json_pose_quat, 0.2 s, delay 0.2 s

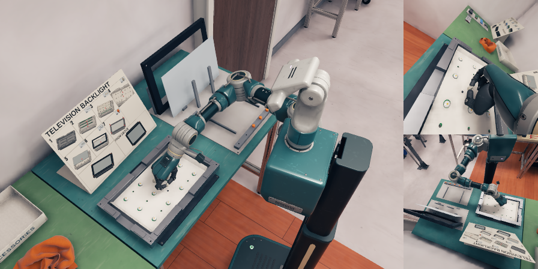R 462 86 50, 2 8 -100, 37 93 8, 2, tips 17 34 106, 19 57 108, 6 45 63, -10 43 56, -22 41 51. Base. Camera 29 692 1205, 28 -59 -76, -91 -42 -1
{"arm": {"position": [0.462, 0.086, 0.050], "rotation": [0.003, 0.189, 0.981, 0.039], "gripper": 0.002, "thumb": [0.017, 0.034, 0.106], "index": [0.019, 0.057, 0.108], "middle": [0.006, 0.045, 0.063], "ring": [-0.010, 0.043, 0.056], "little": [-0.022, 0.041, 0.051]}, "base": [0.000, 0.000, 0.000]}

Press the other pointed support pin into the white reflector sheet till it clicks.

{"arm": {"position": [0.463, 0.086, 0.036], "rotation": [0.004, 0.189, 0.981, 0.040], "gripper": 0.000, "thumb": [0.017, 0.037, 0.105], "index": [0.019, 0.053, 0.107], "middle": [0.006, 0.044, 0.067], "ring": [-0.010, 0.042, 0.059], "little": [-0.021, 0.040, 0.054]}}
